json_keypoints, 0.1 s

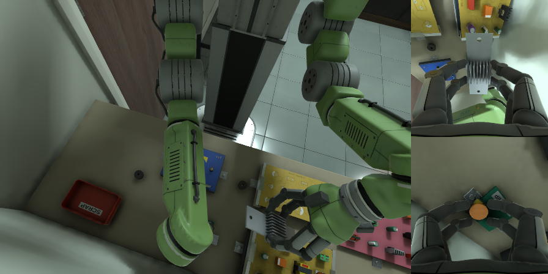R 628 8 12, 0 0 -100, -75 66 0, 27, tips 18 -22 130, 18 20 130, -18 20 130, -18 -22 130. L 563 182 204, 34 -41 -85, 94 8 34, 38, tips 18 26 146, 18 -28 146, -18 -28 146, -18 26 146. Base. Camera 625 22 658, -41 -8 -91, -30 95 5
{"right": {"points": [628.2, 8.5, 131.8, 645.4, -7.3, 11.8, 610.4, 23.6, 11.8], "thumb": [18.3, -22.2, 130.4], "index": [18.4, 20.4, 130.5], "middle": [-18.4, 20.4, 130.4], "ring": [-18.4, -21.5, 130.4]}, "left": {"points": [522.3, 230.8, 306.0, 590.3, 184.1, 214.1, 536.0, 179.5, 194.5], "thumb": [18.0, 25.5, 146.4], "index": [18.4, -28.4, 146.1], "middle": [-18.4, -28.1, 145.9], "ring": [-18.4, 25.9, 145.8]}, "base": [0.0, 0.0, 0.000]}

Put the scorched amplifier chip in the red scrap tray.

{"right": {"points": [626.0, 7.4, 151.8, 644.0, -9.2, 31.8, 607.4, 23.4, 31.8], "thumb": [18.3, -22.5, 130.4], "index": [18.4, 22.4, 130.4], "middle": [-18.4, 22.7, 130.4], "ring": [-18.4, -23.4, 130.4]}, "left": {"points": [522.2, 231.0, 306.2, 583.2, 183.7, 211.8, 542.7, 180.3, 197.2], "thumb": [18.0, -0.7, 136.2], "index": [18.4, 7.8, 130.6], "middle": [-18.4, 7.9, 131.4], "ring": [-18.4, -7.8, 131.8]}, "base": [-0.1, 0.0, 0.000]}
